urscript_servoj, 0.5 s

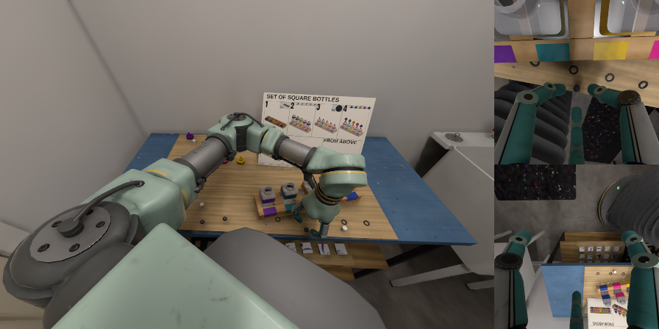R joints -7 112 22 118 -101 113 87, 334 -421 278, 0 0 -100, 0 100 0, 142, tips 0 -82 147, 71 41 147, -71 41 147. L joints 79 14 -86 115 -139 118 43, 378 -5 64, -1 1 -100, 95 -31 -1, 40, tips 0 28 147, 24 -14 147, -25 -14 146. Torso joints 344. Base. Head 32 47. Camera 93 40 558, 57 37 -73, 54 -84 0
servoj([-0.1154, 1.9576, 0.3887, 2.0543, -1.7551, 1.9658, 1.5199]) # right
rq_move(0) # right
set_thumb([0.000, -0.082, 0.147]) # right
set_index([0.071, 0.041, 0.147]) # right
set_middle([-0.071, 0.041, 0.147]) # right
servoj([1.3750, 0.2379, -1.5033, 2.0005, -2.4225, 2.0568, 0.7439]) # left
rq_move(183) # left
set_thumb([0.000, 0.028, 0.147]) # left
set_index([0.024, -0.014, 0.147]) # left
set_middle([-0.025, -0.014, 0.146]) # left
set_torso([0.344])
set_base([0.000, 0.000, 0.0000])
set_head([0.5652, 0.8199])

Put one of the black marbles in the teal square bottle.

servoj([1.3529, 0.2299, -1.5282, 2.0029, -2.4520, 2.0337, 0.7505]) # left
rq_move(185) # left
set_thumb([0.000, 0.026, 0.147]) # left
set_index([0.023, -0.013, 0.147]) # left
set_middle([-0.023, -0.013, 0.146]) # left
set_base([0.000, 0.000, -0.0003])
